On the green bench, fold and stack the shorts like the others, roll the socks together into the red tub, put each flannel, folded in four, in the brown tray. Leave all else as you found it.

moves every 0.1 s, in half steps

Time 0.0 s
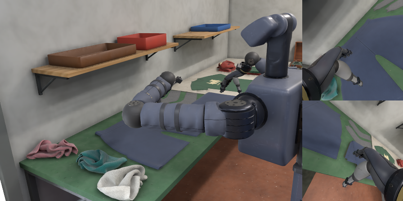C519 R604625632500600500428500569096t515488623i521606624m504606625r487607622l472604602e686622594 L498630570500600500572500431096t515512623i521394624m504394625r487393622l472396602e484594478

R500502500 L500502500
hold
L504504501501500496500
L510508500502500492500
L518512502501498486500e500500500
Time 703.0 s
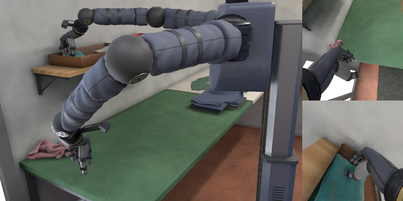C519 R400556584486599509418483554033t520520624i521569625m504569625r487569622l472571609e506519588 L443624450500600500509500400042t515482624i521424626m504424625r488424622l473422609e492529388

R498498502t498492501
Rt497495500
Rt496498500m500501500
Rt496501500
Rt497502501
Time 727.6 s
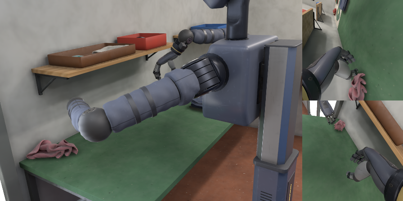C519 R513591594500600501400500506041t515519624i521575625m504575625r487576622l472577609e608550630 L426635533460587530441500419026t515473624i521433625m504431625r488431622l472429609e461581429

L473548521511506517500t500497500i500502500m500501500r500501500
L471550520513508517500t500501501i500500501r500501500l500501500
L473552519513508515500t500496500i500502500m500501500
L476550517511506513500t500501500i500499500m500499500r500501500l500501500
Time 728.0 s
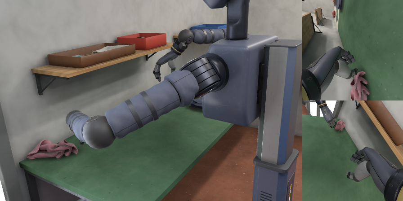C519 R513591594500600501400500506041t515519624i521575625m504575625r487576622l472577609e608550630 L420645537452579539436500423024t515471624i521433625m504432625r488432622l472430609e462588434

L476546515510504512500i501500500m500501500
L479544512510504512500i501500500l500501500
L483542511508504510500i500501500
L486536509506504508500
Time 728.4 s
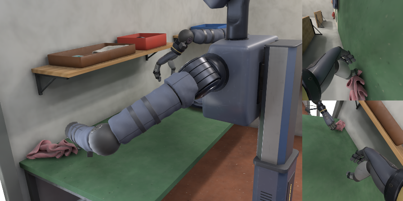C519 R513591594500600501400500506041t515519624i521575625m504575625r487576622l472577609e608550630 L415654540448572546434500425025t515473624i521433625m504433625r488432622l472430609e464596438

L490522506505502505500
L498508502502500502500
hold
L500500500
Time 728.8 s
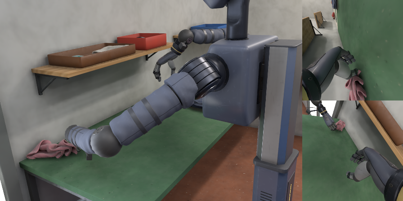C519 R513591594500600501400500506041t515519624i521575625m504575625r487576622l472577609e608550630 L415655541447571547434500425025t515473624i521434625m504433625r488432622l472431609e465599439

L498504500
L495508505
L492512508
L487512511
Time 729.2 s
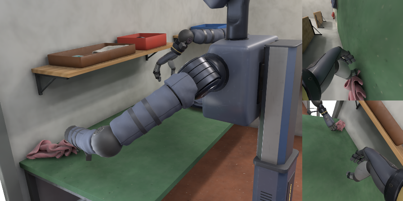C519 R513591594500600501400500506041t515519624i521575625m504575625r487576622l472577609e608550630 L413657542447571547434500425025t515473624i521434625m504433625r488432622l472431609e465600441

L485514511
L485512513
L482512515
L480508516
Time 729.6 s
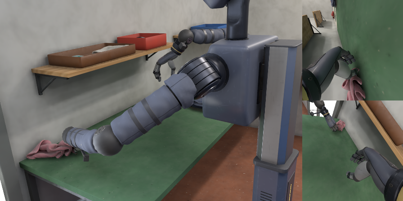C519 R513591593500600501400500506041t515519624i521575625m504575625r487576622l472577609e608550630 L410659545447571547434500425025t515473624i521434625m504433625r488432622l472431609e465601447

L482508516
L484506517
L486504515
L485502513
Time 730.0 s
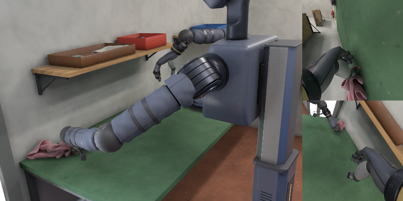C519 R513591594500600501400500506041t515519624i522575625m504575625r487576622l472577609e608550630 L407659548447571547434500425025t515473624i521434625m504433625r488432622l472431609e464602453

L489502514
L492502508
L497502503
hold
hold
